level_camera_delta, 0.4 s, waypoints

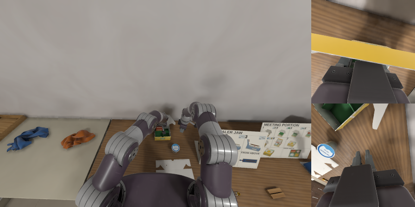R 225 783 486, 0 100 -1, 37 1 93, 16. L 34 814 543, -9 95 30, 100 8 4, 61. Base. Camera 1674, 0 69 72, 100 0 0

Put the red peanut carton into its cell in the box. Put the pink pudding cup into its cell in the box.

R500500500500500500500 L500517500500500500495 B500500500
